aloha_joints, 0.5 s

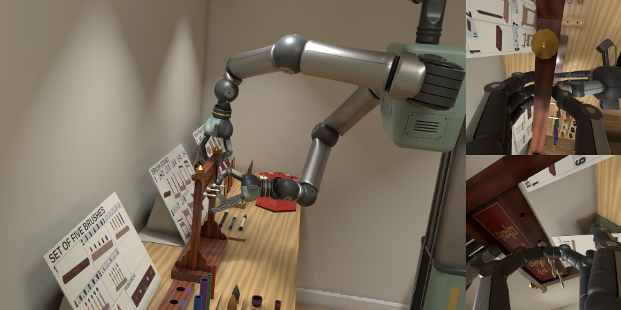R joints 39 24 -104 85 70 -27 -118, 614 -36 253, 98 22 -2, -9 34 -94, 0, tips 0 -11 127, 23 78 145, 0 7 129, -23 77 145. L joints 98 -10 -115 53 -70 15 155, 636 -64 329, 12 0 -99, -99 1 -12, 20, tips 0 19 144, 23 -18 146, 0 -18 147, -23 -18 147. Torso joints 928. Base. Camera 365 1404 743, 13 -96 -25, -98 -16 9
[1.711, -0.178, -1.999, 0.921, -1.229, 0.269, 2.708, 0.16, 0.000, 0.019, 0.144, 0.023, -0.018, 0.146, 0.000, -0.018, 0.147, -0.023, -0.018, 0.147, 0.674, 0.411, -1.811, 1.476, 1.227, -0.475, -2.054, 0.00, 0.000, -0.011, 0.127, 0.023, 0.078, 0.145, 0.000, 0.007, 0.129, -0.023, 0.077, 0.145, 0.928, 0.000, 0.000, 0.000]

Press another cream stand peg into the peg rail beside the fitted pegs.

[1.712, -0.167, -1.990, 0.947, -1.231, 0.259, 2.720, 0.04, 0.000, -0.003, 0.134, 0.023, -0.002, 0.140, 0.000, -0.001, 0.140, -0.023, -0.001, 0.140, 0.682, 0.403, -1.799, 1.440, 1.200, -0.469, -2.021, 0.00, 0.000, -0.006, 0.126, 0.023, 0.078, 0.145, 0.000, -0.002, 0.125, -0.023, 0.078, 0.145, 0.928, 0.000, 0.000, 0.000]
